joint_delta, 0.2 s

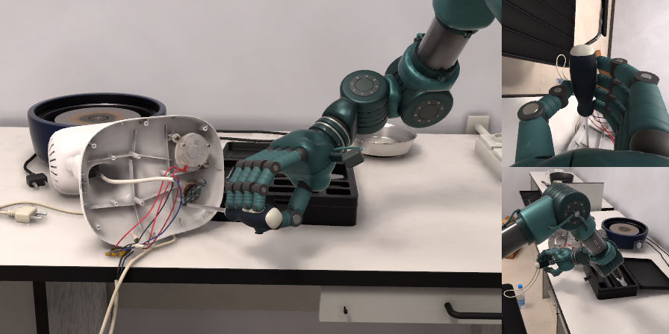R joints -14 60 90 -75 37 -56, 431 387 100, -59 65 -47, -11 52 85, 24, tips 0 -23 145, 35 19 146, 12 20 146, -12 18 146, -35 16 147. Camera -571 403 510, 94 -1 -33, 0 -100 2

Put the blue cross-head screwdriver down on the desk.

R501496508502500494485t500527489i500487495m500486495r500489496l500489496
